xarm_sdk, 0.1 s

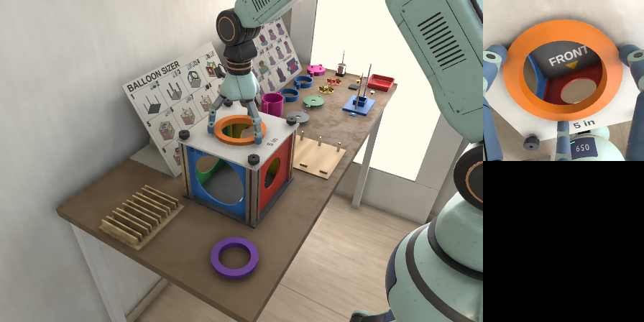R 506 -109 210, -1 0 -100, -80 -61 1, 131, tips 0 -74 148, 64 36 148, -64 36 148. Base. Camera 101 562 690, 41 -68 -60, -86 -51 0
arm.set_servo_cartesian([506.1, -109.3, 209.9, 179.7, 0.1, -52.7])
arm.set_gripper_position(785)
arm.move_thumb(0.0, -74.2, 147.9)
arm.move_index(63.8, 36.0, 147.8)
arm.move_middle(-63.6, 36.3, 148.0)
base.move(0.0, 0.0, 0.0)

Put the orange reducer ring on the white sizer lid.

arm.set_servo_cartesian([505.9, -107.0, 219.9, 179.7, 0.2, -52.7])
arm.set_gripper_position(850)
arm.move_thumb(0.0, -82.2, 146.9)
arm.move_index(69.8, 40.0, 146.8)
arm.move_middle(-69.7, 40.3, 147.0)
base.move(0.0, -0.2, 0.0)
